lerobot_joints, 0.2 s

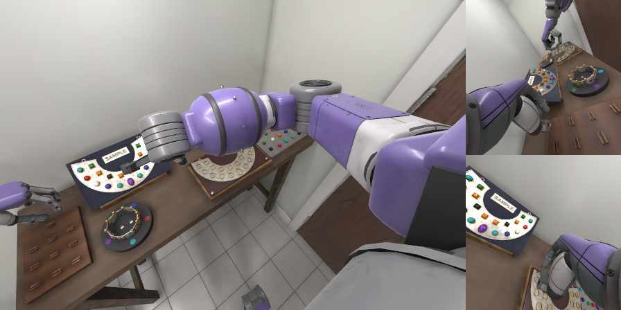R joints 90 35 -81 120 31 -103 85, 476 -97 103, -2 -14 -99, 98 -19 0, 0, tips 17 36 106, 20 54 108, 6 44 66, -11 42 58. L joints 83 58 -68 78 121 -56 -72, 538 244 74, 7 -19 -98, -31 93 -20, 16, tips 15 -31 124, 24 -61 125, 6 -62 125, -10 -40 66. Torso joints 432. Base. Head -34 52. Camera 149 -42 507, 51 -34 -79, -56 -83 0
{"right_j1.pos": 90.1, "right_j2.pos": 34.7, "right_j3.pos": -80.6, "right_j4.pos": 120.3, "right_j5.pos": 31.2, "right_j6.pos": -103.1, "right_j7.pos": 84.7, "right_grip.pos": 0, "right_thumb_x.pos": 17.3, "right_thumb_y.pos": 36.3, "right_thumb_z.pos": 105.8, "right_index_x.pos": 19.6, "right_index_y.pos": 54.0, "right_index_z.pos": 107.7, "right_middle_x.pos": 6.3, "right_middle_y.pos": 44.5, "right_middle_z.pos": 65.6, "right_ring_x.pos": -10.6, "right_ring_y.pos": 41.9, "right_ring_z.pos": 58.2, "left_j1.pos": 83.2, "left_j2.pos": 57.8, "left_j3.pos": -68.4, "left_j4.pos": 77.5, "left_j5.pos": 121.1, "left_j6.pos": -56.3, "left_j7.pos": -72.0, "left_grip.pos": 16, "left_thumb_x.pos": 14.7, "left_thumb_y.pos": -31.3, "left_thumb_z.pos": 124.0, "left_index_x.pos": 23.9, "left_index_y.pos": -61.3, "left_index_z.pos": 125.5, "left_middle_x.pos": 6.1, "left_middle_y.pos": -62.3, "left_middle_z.pos": 125.4, "left_ring_x.pos": -9.9, "left_ring_y.pos": -40.0, "left_ring_z.pos": 65.7, "t1.pos": 431.7, "forward.pos": 0.0, "left.pos": 0.0, "turn_left.pos": 0.0, "pan.pos": -33.8, "tilt.pos": 51.8}

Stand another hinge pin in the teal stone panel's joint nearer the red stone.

{"right_j1.pos": 89.9, "right_j2.pos": 25.1, "right_j3.pos": -82.9, "right_j4.pos": 120.3, "right_j5.pos": 29.8, "right_j6.pos": -107.3, "right_j7.pos": 86.5, "right_grip.pos": 0, "right_thumb_x.pos": 18.3, "right_thumb_y.pos": 39.3, "right_thumb_z.pos": 104.4, "right_index_x.pos": 19.8, "right_index_y.pos": 51.9, "right_index_z.pos": 105.9, "right_middle_x.pos": 6.4, "right_middle_y.pos": 44.5, "right_middle_z.pos": 65.6, "right_ring_x.pos": -10.6, "right_ring_y.pos": 41.9, "right_ring_z.pos": 58.1, "left_j1.pos": 83.1, "left_j2.pos": 57.8, "left_j3.pos": -68.4, "left_j4.pos": 77.4, "left_j5.pos": 121.2, "left_j6.pos": -56.2, "left_j7.pos": -72.1, "left_grip.pos": 16, "left_thumb_x.pos": 14.6, "left_thumb_y.pos": -31.4, "left_thumb_z.pos": 124.0, "left_index_x.pos": 23.8, "left_index_y.pos": -62.0, "left_index_z.pos": 125.5, "left_middle_x.pos": 6.1, "left_middle_y.pos": -62.2, "left_middle_z.pos": 125.4, "left_ring_x.pos": -9.9, "left_ring_y.pos": -40.0, "left_ring_z.pos": 65.8, "t1.pos": 432.1, "forward.pos": 0.0, "left.pos": 0.0, "turn_left.pos": 0.0, "pan.pos": -33.8, "tilt.pos": 51.7}
